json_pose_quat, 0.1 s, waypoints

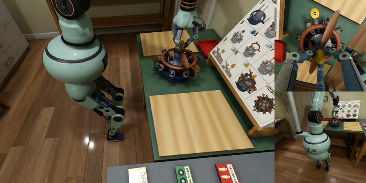R 427 -159 962, -1 0 -100, -99 14 1, 26, tips 0 -21 145, 19 10 146, -17 11 146. Base. Camera 204 -758 1342, 2 67 -74, 100 -8 -4
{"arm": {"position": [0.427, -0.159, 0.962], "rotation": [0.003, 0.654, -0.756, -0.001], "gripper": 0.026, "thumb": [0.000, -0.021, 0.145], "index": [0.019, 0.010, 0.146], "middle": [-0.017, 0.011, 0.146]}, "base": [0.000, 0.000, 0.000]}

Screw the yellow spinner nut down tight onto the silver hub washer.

{"arm": {"position": [0.428, -0.159, 0.967], "rotation": [0.003, 0.822, -0.569, 0.000], "gripper": 0.039, "thumb": [0.000, -0.030, 0.146], "index": [0.026, 0.015, 0.146], "middle": [-0.026, 0.015, 0.146]}, "base": [-0.001, 0.000, 0.000]}
